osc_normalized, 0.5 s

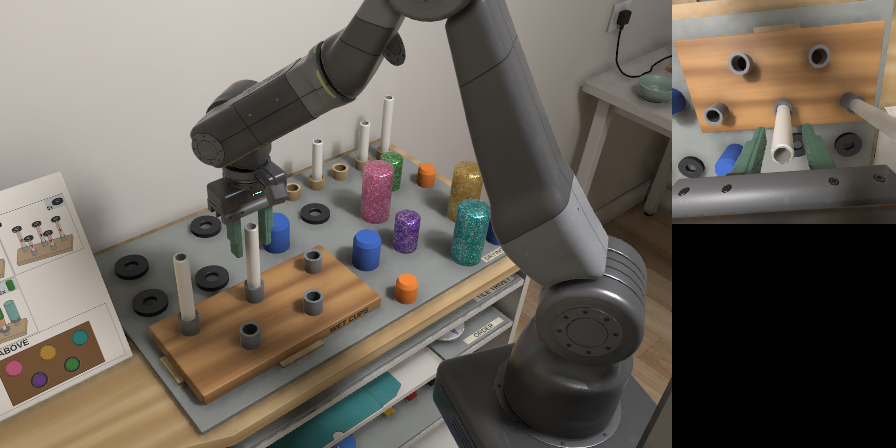R 420 334 151, 0 0 -100, -35 94 0, 41. Base. Camera -401 497 839, 74 -27 -62, -32 -95 3

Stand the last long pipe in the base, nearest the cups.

[0.062, -0.068, 0.342, 0.000, 0.000, 0.000, 0.26, 0.000, 0.000, 0.000]
